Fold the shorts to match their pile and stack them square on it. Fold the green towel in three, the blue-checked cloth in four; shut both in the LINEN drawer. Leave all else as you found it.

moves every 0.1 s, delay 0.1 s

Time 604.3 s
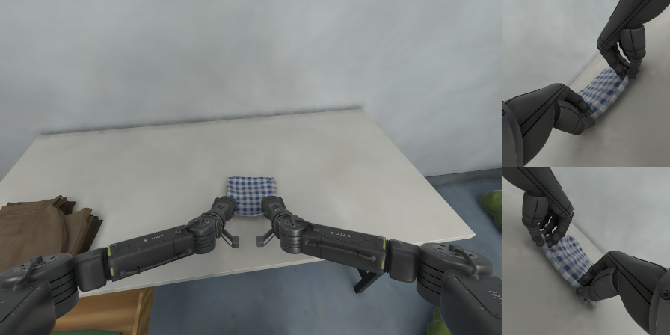C545 R510657356488592537472461588001t513529606i518543606m503544607r489542602l476542592e586600286 L484658355511592537474539412001t513466604i518453605m503452605r489456603l477455592e412602280 E500546

Rt502523491i498488495m501491495
Rt502527489i498485494m501490495 Lm501505498
Li500512495
hold
Lt502482492l500501500
R500500499 L500499499
R501497496501500500500 L500496496501500499500
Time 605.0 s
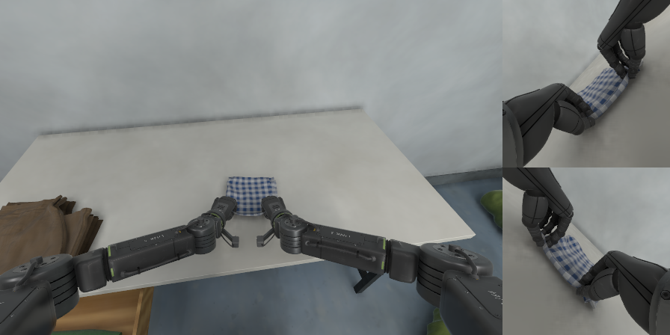C545 R510657356488592537472461588000t512531606i516544606m503544607r489539602l477540592e586600286 L484658355511592538474539412001t513466604i517453605m504452605r489457602l477456592e412602280 E500546

R501494492502500501500 L501494491502500499500
R502494486503499502500 L501494484503499498500e494503493
R502496480504499503500 L501496478504498497500e493506488
R502499475504498504500 L501498473504497497500e493508484
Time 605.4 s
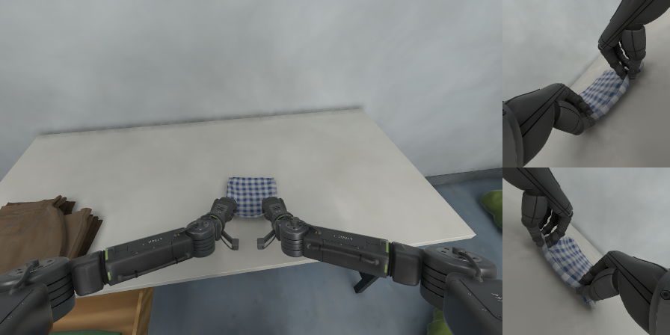C545 R511656353487591539472459587000t512531606i516544606m503544607r489539602l477540592e588600284 L484656353512591539474541412001t513466604i517453605m504452605r489457602l477457592e411603278 E500546

R502500472504498504500 L501499471504497496500e494510481
R503500471504497504500 L502500470504497496500e495510480
R503500472504497504500 L502500469505497496500
R503500472505497504500 L502500469505497496500
